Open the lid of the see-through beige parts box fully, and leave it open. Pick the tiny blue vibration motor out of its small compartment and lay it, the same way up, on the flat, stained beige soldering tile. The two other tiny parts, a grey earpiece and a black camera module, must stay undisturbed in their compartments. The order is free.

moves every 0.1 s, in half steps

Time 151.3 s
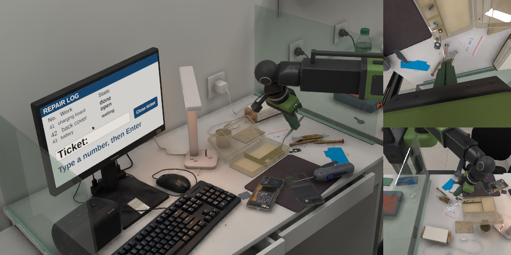C530 R569738656538587531436500577001e568679630

R467500512499440503500
R463500510499436503500
R460500508501430502500
R456500506500426500500
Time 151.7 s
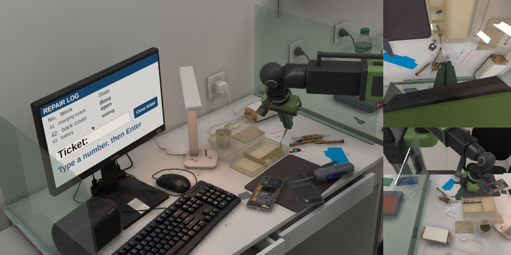C530 R564738658524588542413500550001e572679625

R451500502500422500500
R446500498500418500500
R442500493500416500500
R442500489498414501500
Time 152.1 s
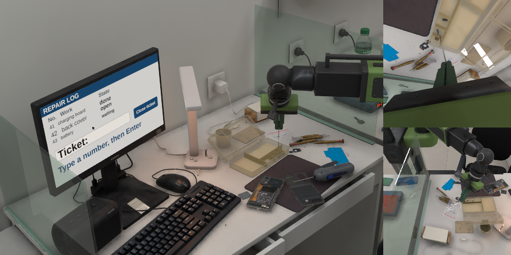C530 R556738658505588548400501508001e576679621

R444502485498414501500
R445500479498416501500
R447500475500418500500
R449500471500420500500
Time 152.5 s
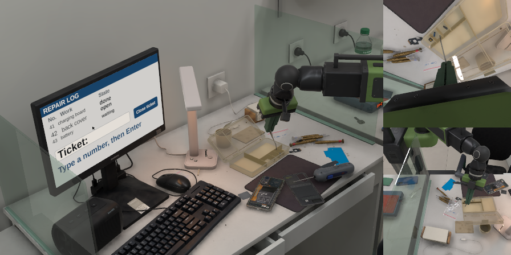C530 R547738655484588544407501464001e582679620

R454500471498424501500
R458500470498428501500
R463500470498432501500
R466500467500436500500
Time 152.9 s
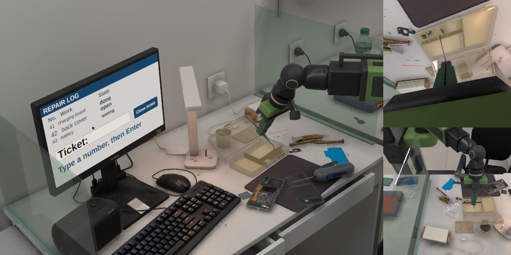C530 R540738650468588534427500431001e586679622

R470500467500442500500
R474500469500448500500
R483500478498462501500
hold
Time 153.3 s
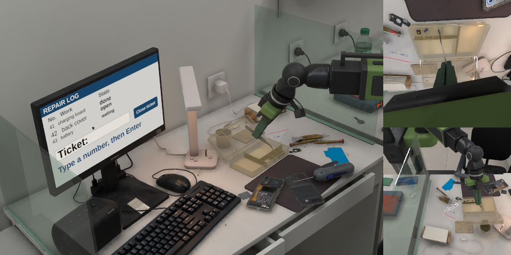C530 R537738646460588525448500415001e587679623

hold
hold
hold
hold
R498500501500496500500
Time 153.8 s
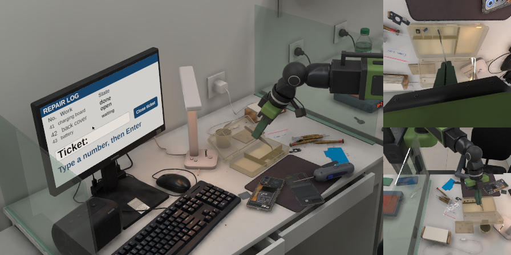C530 R536738645459588523450500413001e588679624

R497500502500492500507
hold
hold
R498500501500498500497
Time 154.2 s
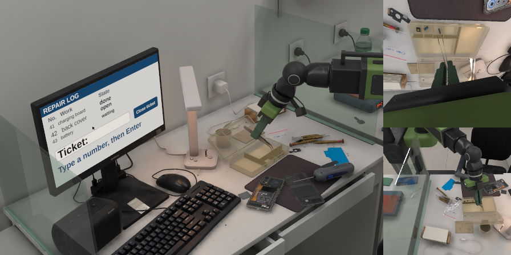C530 R536738646459588522453500412007e588679625

hold
hold
R500500500500500500506
hold
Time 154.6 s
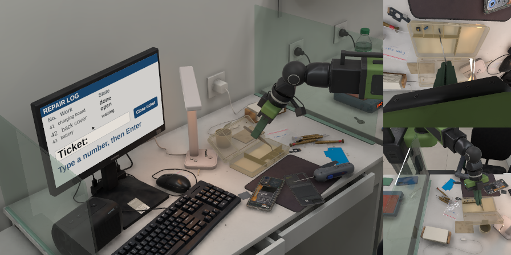C530 R536738646459588522453500412006e588679625

hold
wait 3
R499504498
R499516498e501518497
R500530500e501532497
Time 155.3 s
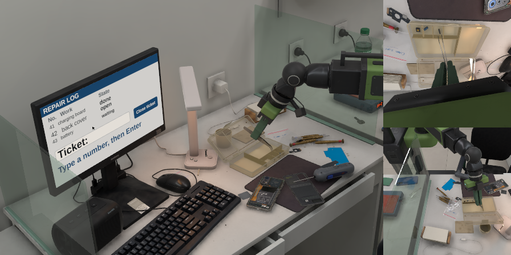C530 R536739646459588522453500412006e588680625

R500538500e501538497
R500532500e502532499
hold
hold
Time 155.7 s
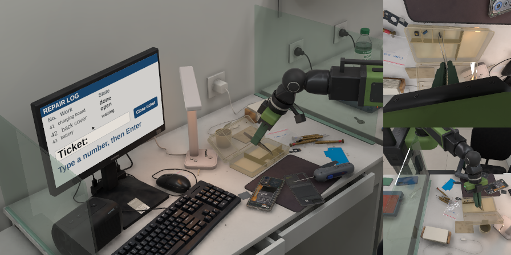C530 R536744646459588522453500412006e588685625

hold
hold
R500500500500500500497
hold
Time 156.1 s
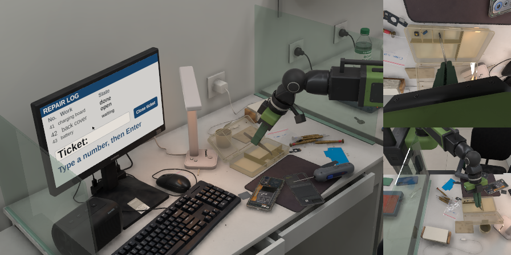C530 R536744646459588522453500412003e588685625

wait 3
R500496500502500503506
R502494499503500505500
R503492498504500507500
R503492498504500507500
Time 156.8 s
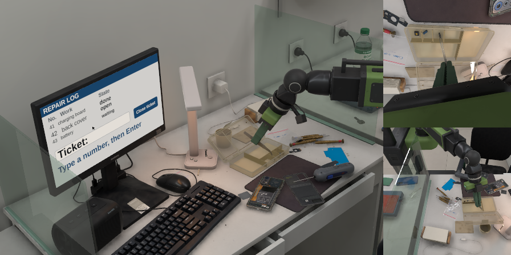C530 R536743646457587523453500412003e589685624

hold
hold
R500498500
hold
hold
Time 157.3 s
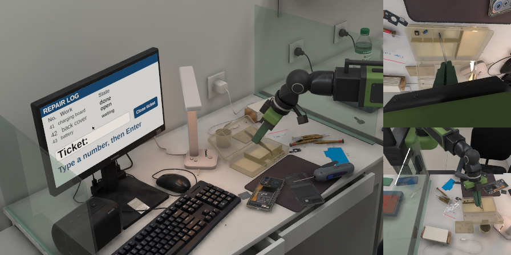C530 R536743645455586524453500412003e591685624

R498500494500488500500
R495500489500476500500
R494500484502466499500
R494500480502462499500
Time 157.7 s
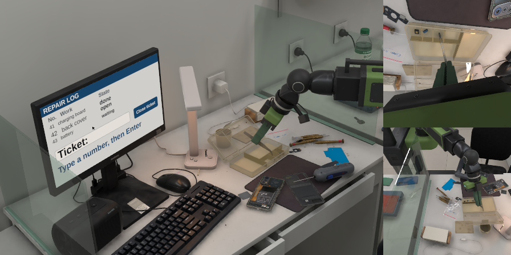C530 R536743644453586520462501408003e591685625

R494500477504458499500
R496500476504456499500
R498500475504454499500
R499500474504452499500
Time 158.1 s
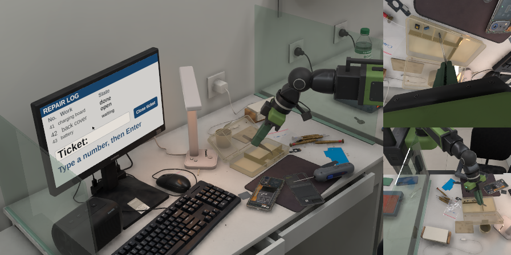C530 R535743641451586511484503401003e592685627

R500500471507450500500
R502500470509448499500
R505500468510446501500
R509500467510444501500
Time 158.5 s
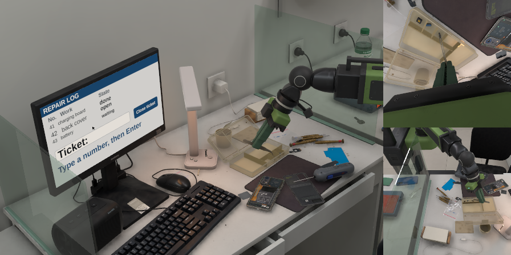C530 R535743636449586501512508401003e593685629

R512498468511442502500
R515498468512442504500
R518498469513440505500
R520496469513440505500
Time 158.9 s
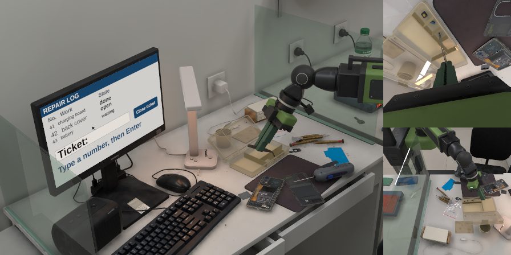C530 R537742631450586491541514410003e595685630

R521496471514440507500
R523496473513442508500
R525494476514444510500
R527494479512444511500
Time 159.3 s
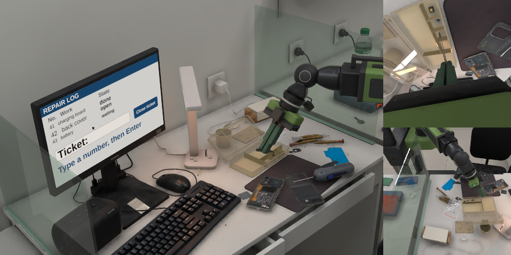C530 R541742627451585481566523429003e598685632

R528494481511446512500
R528492484511448512500
R527492487509452513500
R528490491509454513500
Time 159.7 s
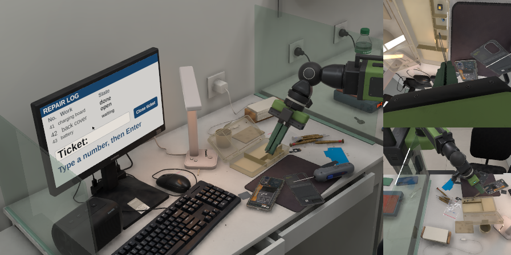C530 R545741624452583472582531452003e601685634

R527490494506456513500
R525492495506458513500
R524492496506460513500
R523490499506462513500
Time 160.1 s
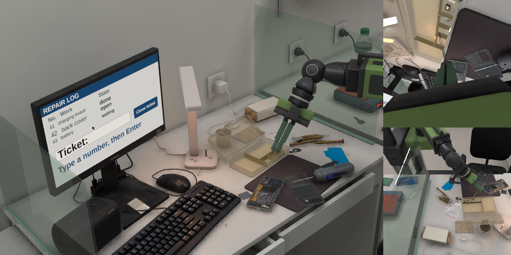C530 R549739623453581465588539473003e604685637

R519492499504472509500
hold
R504498499
hold
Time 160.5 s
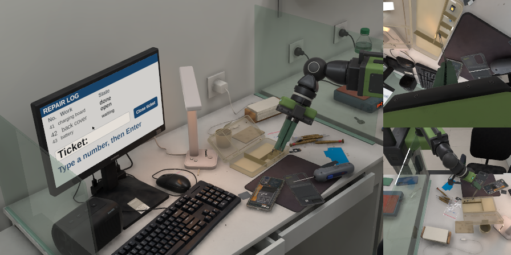C530 R552738623455580460589543484003e605685640

hold
hold
R499496498501500504500
R498492497501500509500
R498492497501500509500
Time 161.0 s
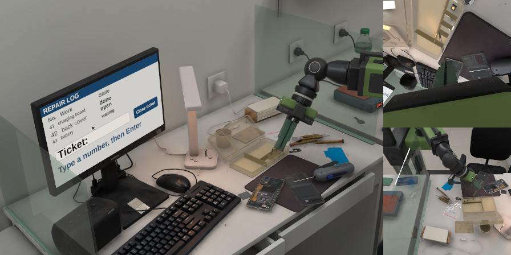C530 R552738623453579461588545485003e606685639

R499494498
hold
hold
hold
R500504500
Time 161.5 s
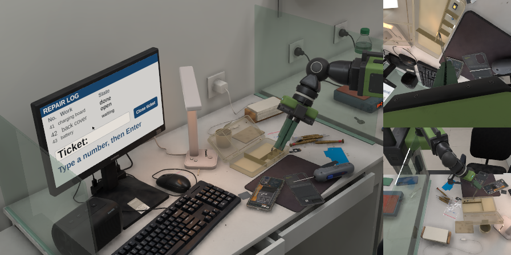C530 R551737623451578461587547485003e607685639

R500518500e502518499
R500534500e502534499
R500546500e502548499
R500548500e502548499
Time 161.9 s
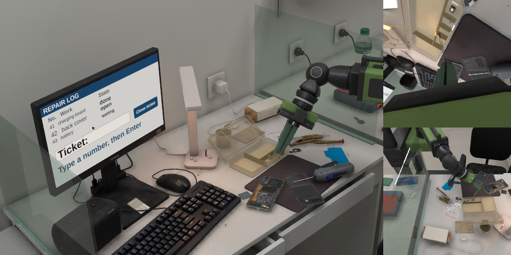C530 R551742623451578461587547485003e607689639

R500534500e502536499
hold
hold
hold
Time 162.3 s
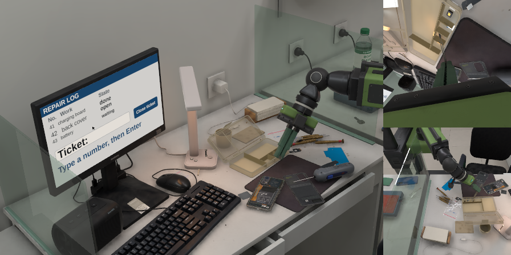C530 R551745623451578461587547485003e607693639

hold
hold
hold
hold
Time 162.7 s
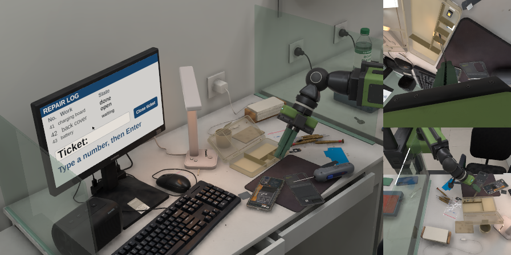C530 R551745623451578461587547485003e607693639

hold
hold
R500500500500500500510
R500500500500500500506
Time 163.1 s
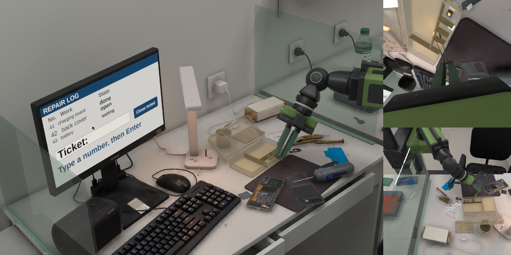C530 R551745623451578461587547485013e607693639

hold
hold
R502500499
hold
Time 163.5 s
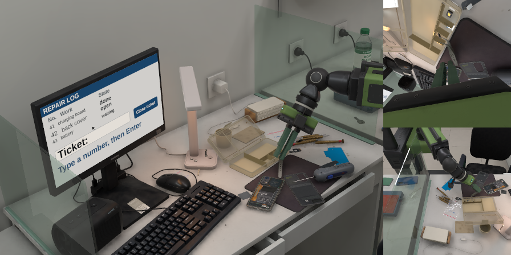C530 R552745623451578461587547485007e607693639

hold
R502500499
hold
R503502501
